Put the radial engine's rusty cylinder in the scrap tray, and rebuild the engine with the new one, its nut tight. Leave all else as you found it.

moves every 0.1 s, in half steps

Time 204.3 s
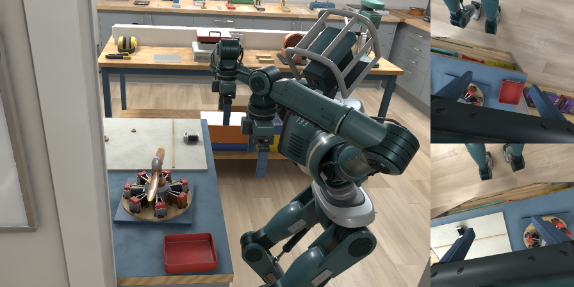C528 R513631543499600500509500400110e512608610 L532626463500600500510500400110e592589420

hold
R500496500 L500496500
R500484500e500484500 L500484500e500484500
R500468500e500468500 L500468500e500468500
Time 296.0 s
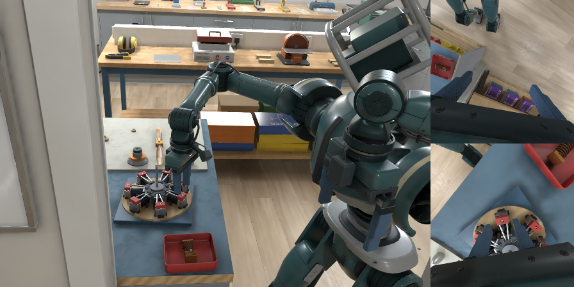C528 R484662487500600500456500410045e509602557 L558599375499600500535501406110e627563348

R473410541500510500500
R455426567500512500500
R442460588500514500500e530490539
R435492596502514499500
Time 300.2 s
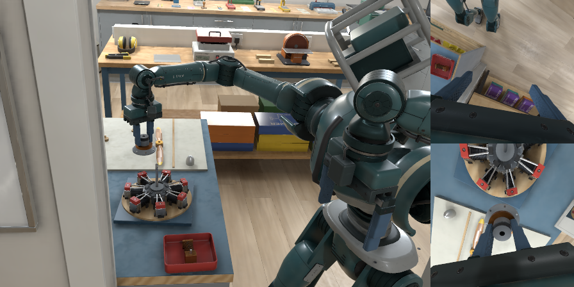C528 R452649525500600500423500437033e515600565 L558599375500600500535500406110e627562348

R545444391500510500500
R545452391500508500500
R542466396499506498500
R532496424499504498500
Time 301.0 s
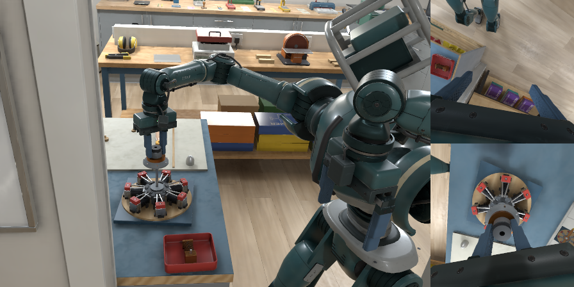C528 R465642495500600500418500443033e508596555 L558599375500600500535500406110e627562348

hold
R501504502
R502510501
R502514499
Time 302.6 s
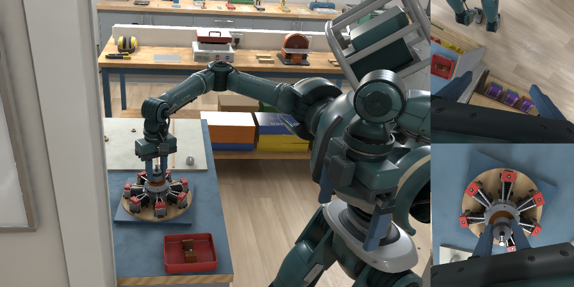C528 R465663496500600500418500443033e508602556 L558599375499600500535500406110e627562348

R500510500
hold
hold
R500502500500500500514
R500502500500500500510
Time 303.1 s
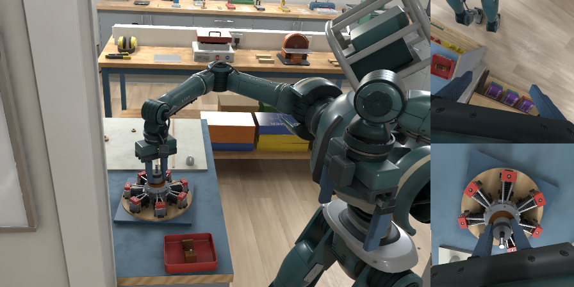C528 R465663496500600500418500443038e508603556 L558599375499600500535500406110e627562348

hold
hold
hold
hold
R500482500
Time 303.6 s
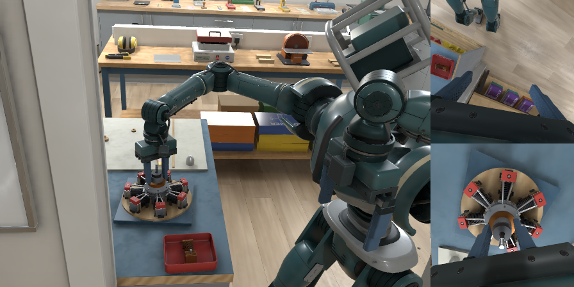C528 R465663496500600500418500443043e508603556 L558599375499600500535500406110e627562348

R500462500
R500450500
R500446500
R500444500
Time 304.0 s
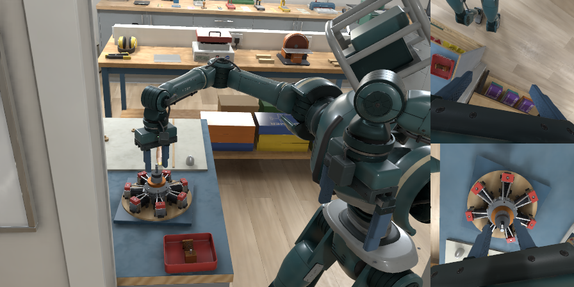C528 R465652496500600500418500443043e508600556 L558599375499600500535500406110e627562348

R499444504500500500503
R496454535500504500500
R492468571500510500500
R490492601500516500500
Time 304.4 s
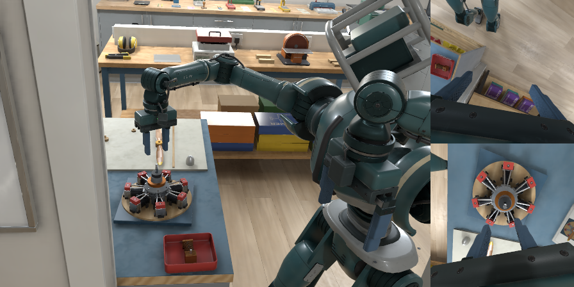C528 R464644506499600500415499447046e512597561 L558599375499600500535501406110e627562348

R490516614500518500500
R490530615500518500500e545516553
R488532614502520499500e545514547
R488532614502522499500e541518540
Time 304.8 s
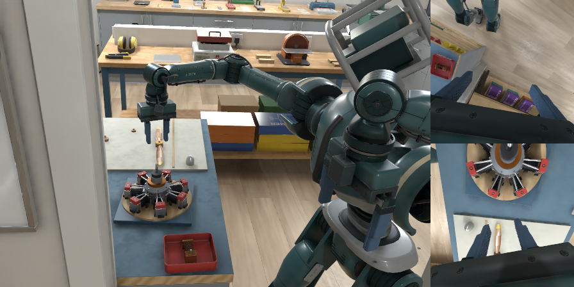C528 R461650531500600500408500460046e521601573 L558599375499600500535501406110e627562348

R490534615500522500500e539514534
R488534616500522500500
R488532616500522500500
R490534615502522499500
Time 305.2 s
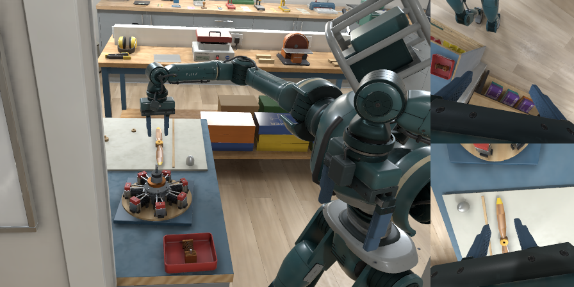C528 R458657556500600499403500476046e529604579 L558599375499600500535501406110e627563348

R490536614502520499500
R490542607501518502500
R491548597501516502500
R494548566502510499500
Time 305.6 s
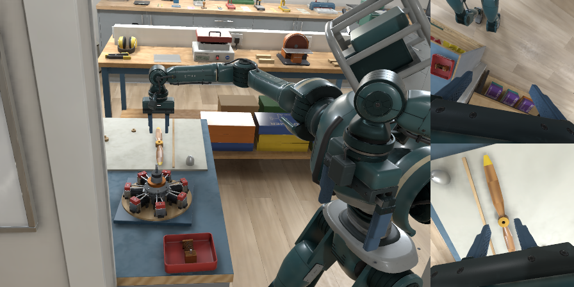C528 R456667579500600500401500489046e531607581 L558599375499600500535501406110e627563348

R496544535502506499500
R497526511
hold
hold
hold
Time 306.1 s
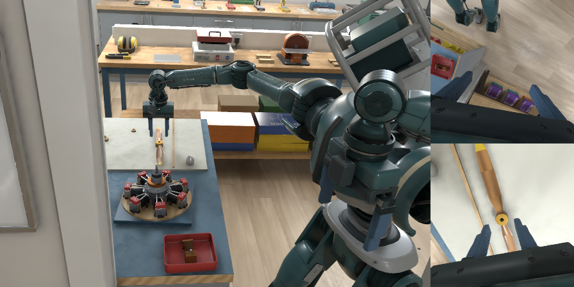C528 R456671581501600500400501491046e530608580 L558599375499600500535501406110e627563348

R500522500
R502544499
R502550499
R500544500
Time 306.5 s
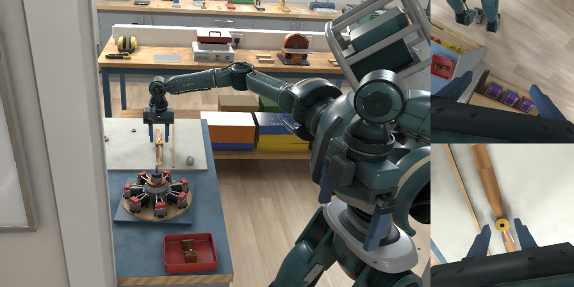C528 R456679581501600500400501491046e529609580 L558599375499600500535500406110e627563348

R500526500
hold
R499500498499500502500
R500500500499500502460
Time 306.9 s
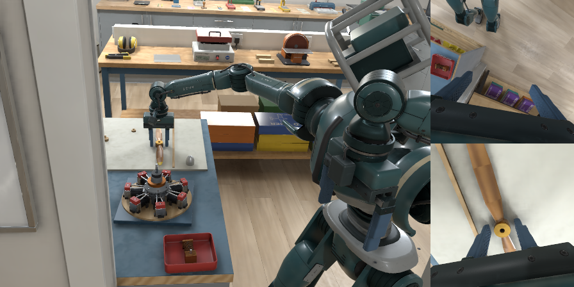C528 R456682581500600500400500491046e529610580 L558599375499600500535500406110e627563348

R500500500500500500460
R500500500500500500460
R500500500500500500465
hold
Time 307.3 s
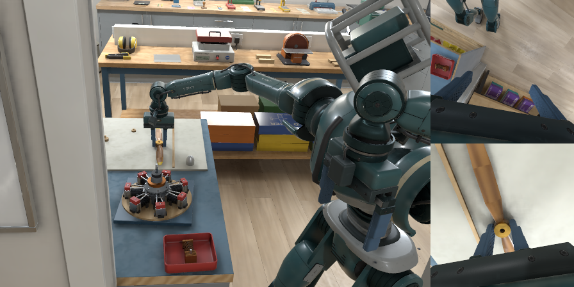C528 R456682581500600500400500491029e529610580 L558599375499600500535500406110e627563348

hold
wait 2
R500478500
R500458500
R500444500
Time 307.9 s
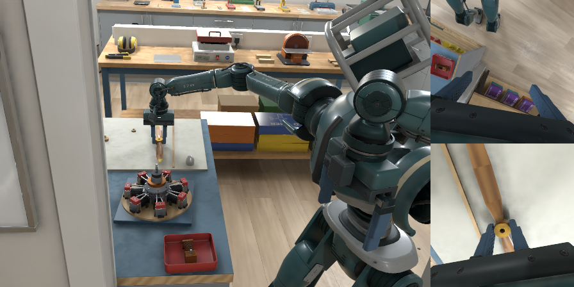C528 R456678581500600500400500491029e530609580 L558599375499600500535500406110e627563348

R499438496
R501426475500502500500
R504418449
R507426419499504498500e497482497
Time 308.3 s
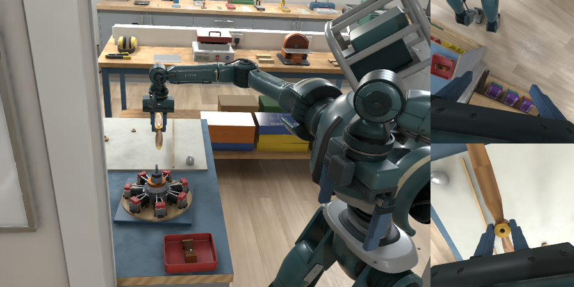C528 R457662576499600500400499492029e532607581 L558599375499600500535500406110e627563348

R509442395499506498500e491480492
R511456382
R513464380500504500500
R513466380499506498500
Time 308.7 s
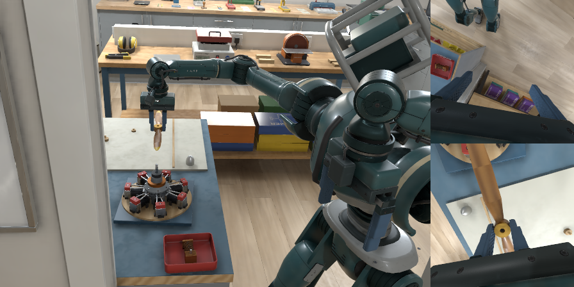C528 R459651551499600501400499495029e529603579 L558599375500600500535500406110e627562348

R510466378499506498500
R510466378498506501500
R512468378498506501500e456476457
R513468380499506498500e454470449
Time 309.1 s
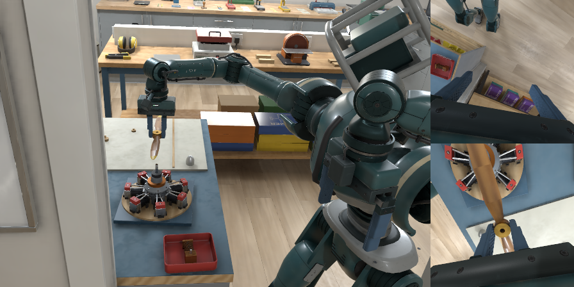C528 R462644525500600500400500500029e520599571 L558599375499600500535500406110e627562348

R510472378500504500500
R511492382498504501500
R510514393498504501500
R508534429
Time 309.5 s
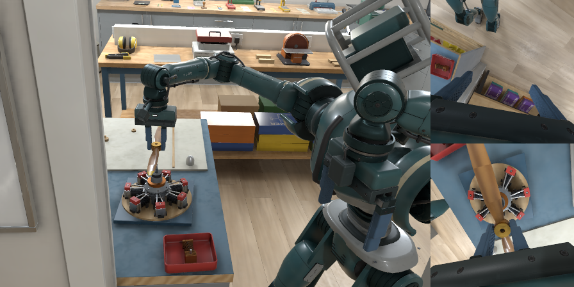C528 R465642500500600500400500503029e510596558 L558599375499600500535500406110e627562348

R504544465
R502530491
R500510500500502500500
hold
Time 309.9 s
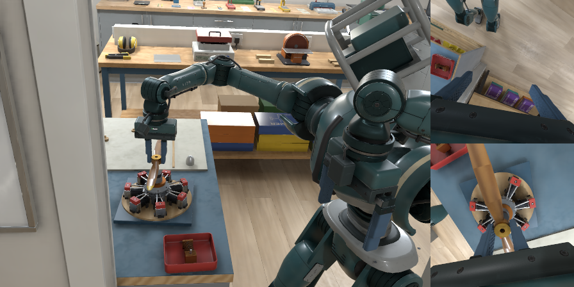C528 R465648495500600500400500504029e509598556 L558599375499600500535500406110e627562348

hold
R498506501
R499512502
R501514502
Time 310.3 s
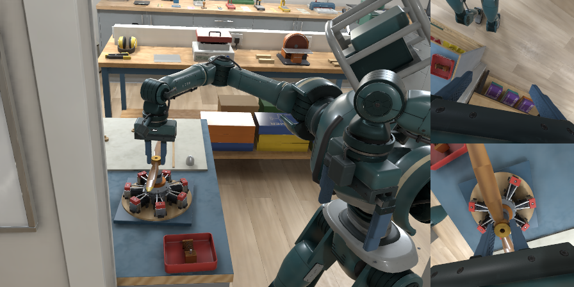C528 R465649495500600500400500504029e508598556 L558599375499600500535500406110e627562348

R500512500
R500508500
hold
hold
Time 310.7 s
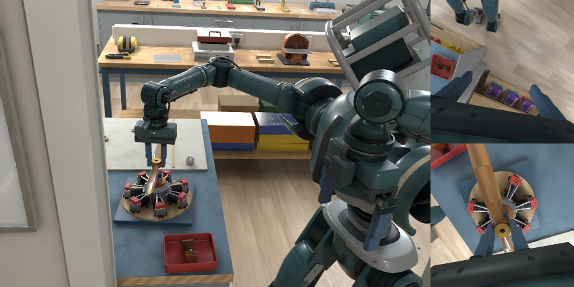C528 R465651496500600500400500504029e508599556 L558599375499600500535500406110e627562348

hold
R500514500
R500528500
R500530500
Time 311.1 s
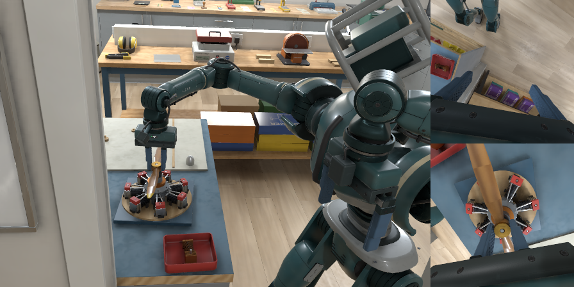C528 R465655496500600500400500504029e508600556 L558599375499600500535500406110e627562348

R500520500
R500510500
hold
hold
hold
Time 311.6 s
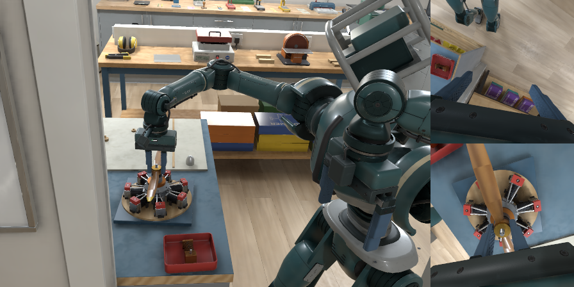C528 R465657496500600500400500504029e508601556 L558599375499600500535500406110e627562348

R500500500500500500515
R500500500500500500510
hold
hold
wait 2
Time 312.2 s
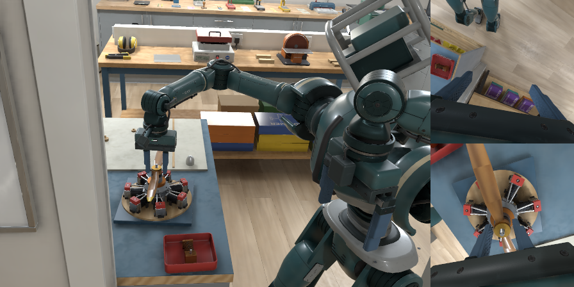C528 R465657496500600500400500504039e508601556 L558599375499600500535500406110e627562348

R500484500
R500466500
R499452498e501474496
R501448504500496500505e504474501
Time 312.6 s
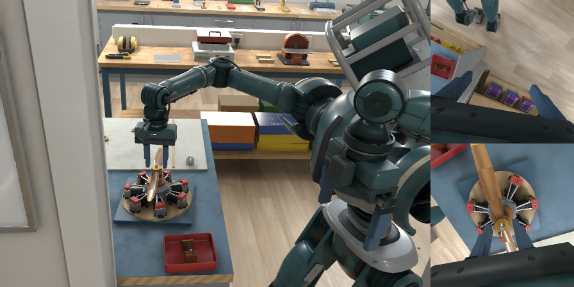C528 R465651496500600500400500504039e509598556 L558599375499600500535500406110e627562348

R509444524500486500500
R520448553500474500500
R532474580499462498500
R539502597499454498500
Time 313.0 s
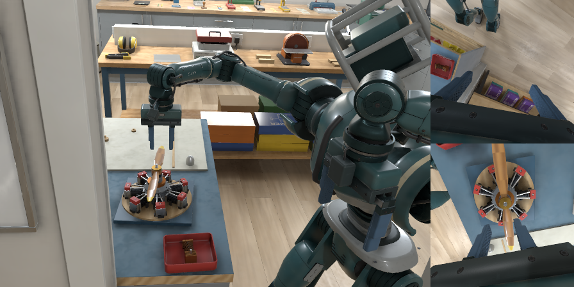C528 R469641506500600500401500486044e515596565 L558599375499600500535501406110e627562348

R541520603500448500500
R540528601500446500500
R540530601502444499500
R541532598502442499500
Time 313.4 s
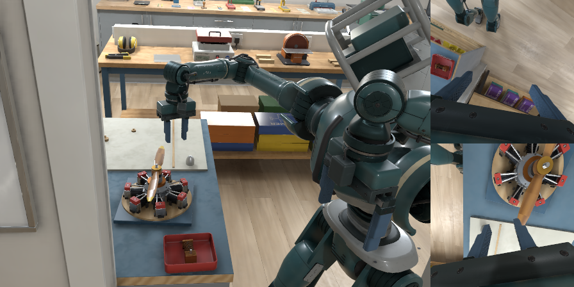C528 R478646528500600500414500448044e530603580 L558599375499600500535501406110e627562348

R538542595500444500500
R537554589499446498500
R530568574501452498500
R522576554502460499500
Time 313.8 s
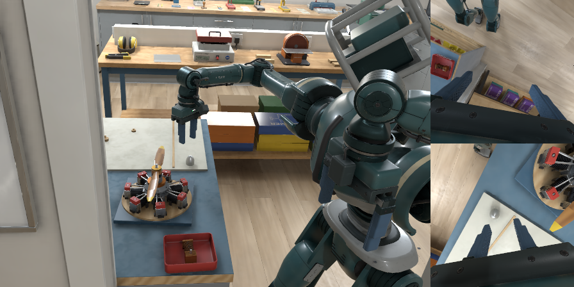C528 R485658547500600500441500419044e547609589 L558599375499600500535501406110e627562348

R513568531500472500500
R506550513500482500500
R501528504
R500508500500498500500
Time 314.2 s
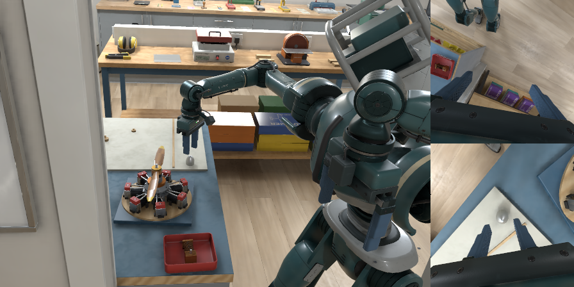C528 R487669552500600500454500411044e550609591 L558599375499600500535501406110e627562348

R500500500
hold
R500502500
R500516500
R500530500
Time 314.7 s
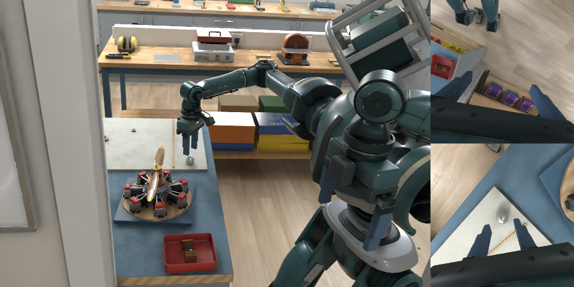C528 R487671552500600500454500411044e550609591 L558599375499600500535500406110e627562348

R500540500
R500544500
R502540499
R502530499
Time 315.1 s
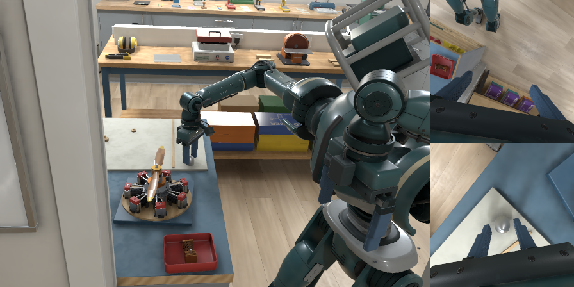C528 R487680552500600500454500411044e549609590 L558599375499600500535500406110e627562348

R500516500
hold
R500500500
R500500500501500502460
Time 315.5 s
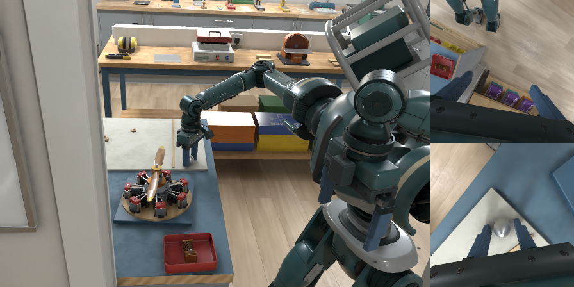C528 R487682552500600500454500411044e549609590 L558599375499600500535500406110e627562348

R500500500500500500460
R500500500500500500462
hold
hold
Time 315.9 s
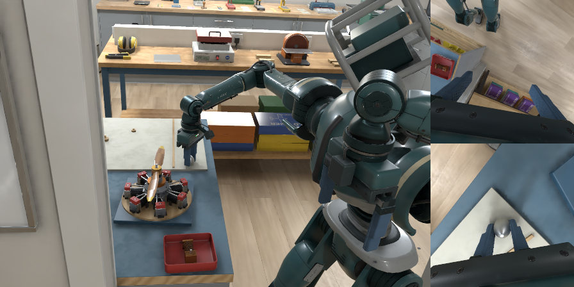C528 R487682552500600500454500411029e549609590 L558599375499600500535500406110e627562348

hold
R500484500
R500466500
R500452500
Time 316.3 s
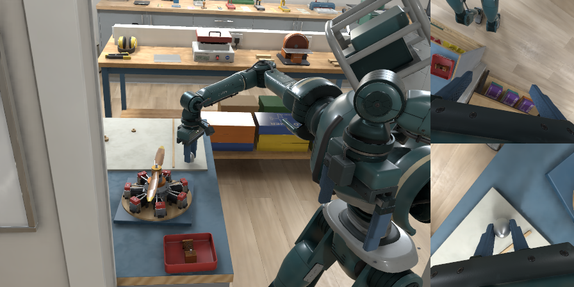C528 R487677552500600500454500411029e550609590 L558599375499600500535500406110e627562348

R499444498500496500500e506504500
R495428491500486500500e500504500
R490412480500474500500
R483408457499460498500
